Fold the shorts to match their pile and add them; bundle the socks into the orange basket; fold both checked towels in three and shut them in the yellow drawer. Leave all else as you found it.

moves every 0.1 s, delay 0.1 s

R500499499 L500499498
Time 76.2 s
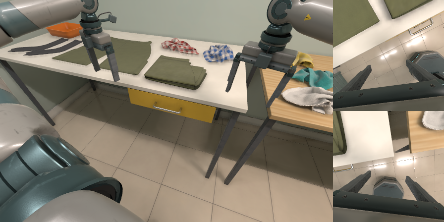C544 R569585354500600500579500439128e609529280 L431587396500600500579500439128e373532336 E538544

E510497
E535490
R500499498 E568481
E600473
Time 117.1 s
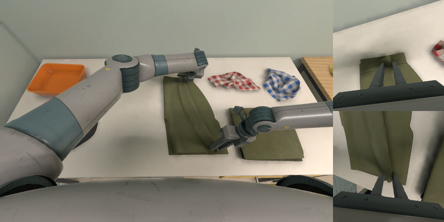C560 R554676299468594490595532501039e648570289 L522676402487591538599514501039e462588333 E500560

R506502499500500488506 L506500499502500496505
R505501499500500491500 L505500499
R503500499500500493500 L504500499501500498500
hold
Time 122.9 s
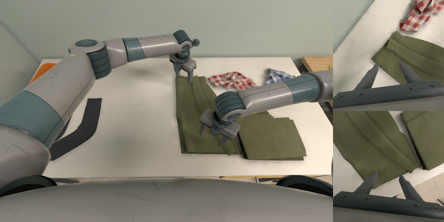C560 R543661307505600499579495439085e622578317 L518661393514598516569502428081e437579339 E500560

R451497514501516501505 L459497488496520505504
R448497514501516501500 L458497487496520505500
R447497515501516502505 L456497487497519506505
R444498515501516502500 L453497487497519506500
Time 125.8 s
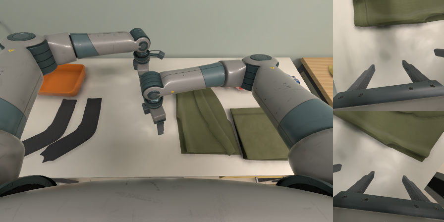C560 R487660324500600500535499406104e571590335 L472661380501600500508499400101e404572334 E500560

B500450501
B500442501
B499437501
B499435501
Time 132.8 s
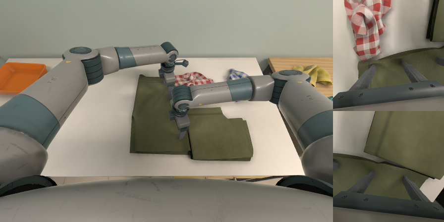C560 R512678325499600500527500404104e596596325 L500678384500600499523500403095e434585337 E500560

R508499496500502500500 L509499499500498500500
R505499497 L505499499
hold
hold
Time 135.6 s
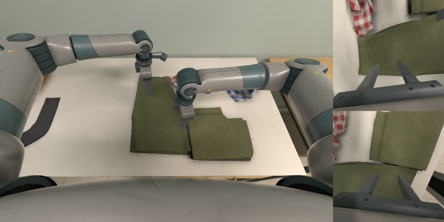C560 R515659328500600500512500401069e599587328 L473659375501600501512501401068e400572333 E500560

R501499518500505500497 L479499464499505501495
R500499523500505500500 L480500461499504500500e472497487
R499499527500505500500 L481500458499504500500e472498486
R498499528501504500500 L482499458500504500500
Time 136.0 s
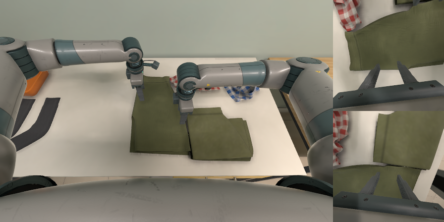C560 R515659335500600499506499400063e599586328 L464659362500600501506501400063e387571327 E500560

R498499527501504500497 L485499460500504500497
R498499523 L488499466499503500500
R499499518500502500500 L491499474499503500500
R500499511 L495499484
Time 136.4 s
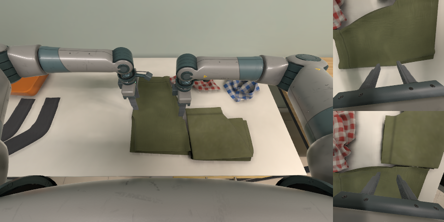C560 R514659344500600499501499400060e597585330 L459659349501600501502501400060e380572323 E500560

hold
hold
hold
hold
hold
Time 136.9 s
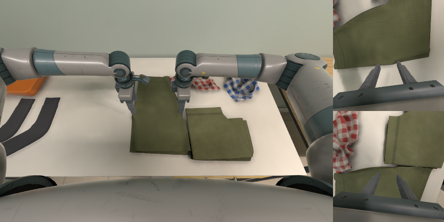C560 R514659346500600499501499400060e597584330 L458659346501600500500500400060e378572322 E500560

hold
R501500498
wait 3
R498505499500501500500 L502505500
R496512499 L504513501500501500500
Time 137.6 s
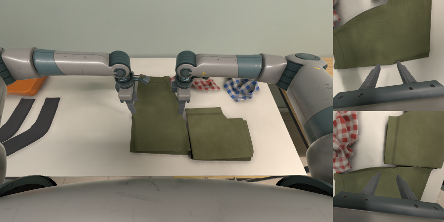C560 R514659346500600499500499400060e597585330 L458659346501600500500500400060e379572322 E500560

R494522499501502500500 L506523502
R493530499501503500500 L506530502500502501500
R493534498 L505534502500502501500
R495534498 L504534500
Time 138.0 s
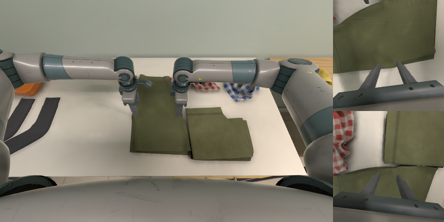C560 R512667346500600500498500400060e595588329 L460667347500600500499500400060e381576323 E500560

R498530498 L502529500501501500500e508514500
R499523499 L502522499
R500513499 L501512499
hold
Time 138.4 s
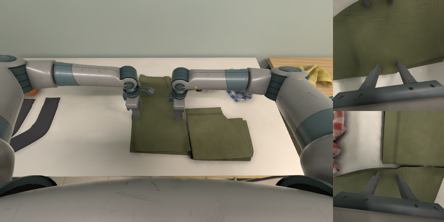C560 R511677346501600500497500400060e593594327 L461677347500600500497500400060e384581323 E500560

R500501499
R500500499500501500500
hold
R500499499
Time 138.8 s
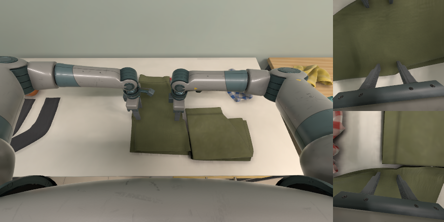C560 R511678346500600500497500400060e592595327 L461678347500600500497500400060e384582323 E500560

hold
R500500499 L501501499
R500501499 L501502499
R500503499 L501503499
R501503499 L500503499
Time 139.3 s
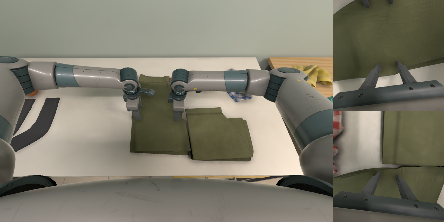C560 R511679346500600500496500400060e592596327 L461678347500600500498500400060e385582323 E500560

R501503499 L500503499
hold
hold
R500503499
hold
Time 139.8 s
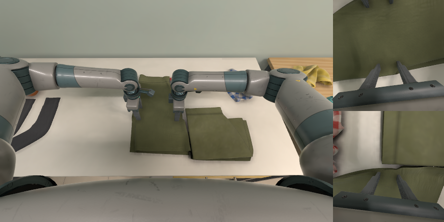C560 R511679346500600500497500400060e592596327 L461679348500600500497500400060e385583323 E500560

hold
R501502499
L500502499
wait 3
R500502499500500500496 L500502499500500500496
hold
L500502499500500500497
R501503499
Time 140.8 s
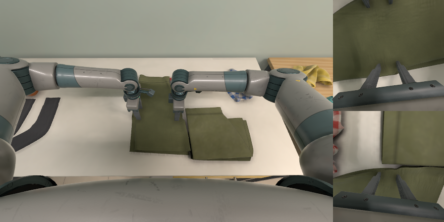C560 R511679346500600500497500400056e592596327 L461679348500600500497500400053e385583323 E500560

R501503499500500500494 L500502499500500500496
R501502499
R501502499500500500497
hold
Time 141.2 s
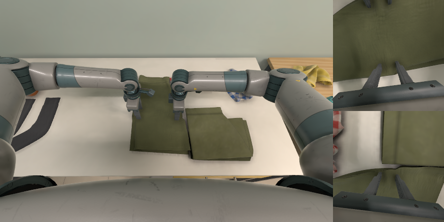C560 R511679346500600500497500400048e592596327 L461679348500600500497500400050e385583323 E500560

R501503499500500500496 L500502499500500500494
hold
R501502499500500500497 L500502499500500500497
hold
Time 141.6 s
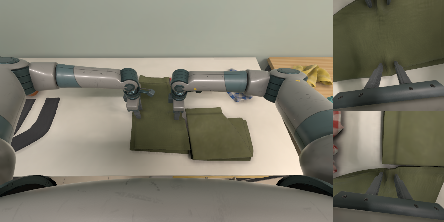C560 R511679346500600500497500400041e592596327 L461679348500600500497500400041e385583323 E500560

R501503499500500500496 L500502499500500500496
hold
R501502499 L500502499500500500497
hold
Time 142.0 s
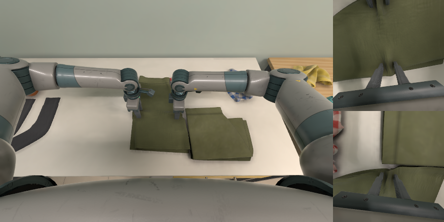C560 R511679346500600500497500400038e592596327 L461679348500600501497501400038e385583323 E500560

R501502499500500500493 L500502499500500500496
R501503499
L500502498500500500497
hold
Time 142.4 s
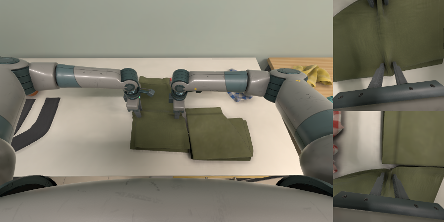C560 R511679346500600500497500400031e593596327 L461679348500600501497501400032e385583323 E500560

R501502499500500500494 L499502499500500500496
hold
L499502499499500500497
hold
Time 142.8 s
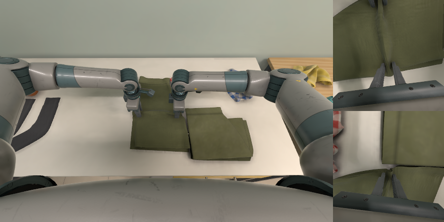C560 R511679346500600500497500400025e593596327 L461679348500600501497501400026e385583323 E500560

R501503499500500499493 L500502499500500500495
hold
hold
R501502499
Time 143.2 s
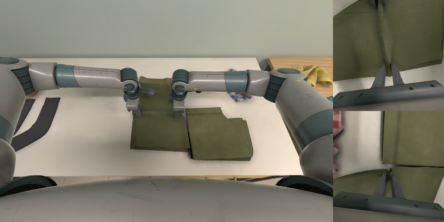C560 R511679346500600500497500400019e592596327 L461679348500600500497500400019e385583323 E500560

R501502499500500500493 L500503499500500501493
R501503499
L499503499
L499502499500500500500
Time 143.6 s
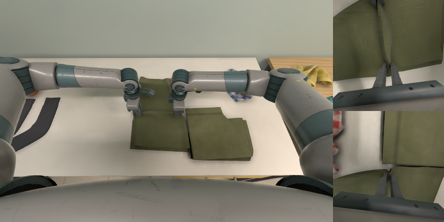C560 R511679347500600500497500400013e592596327 L461679348500600500497500400015e385583323 E500560

R501503499500501500495 L499502499500500500493
hold
R501502499
hold
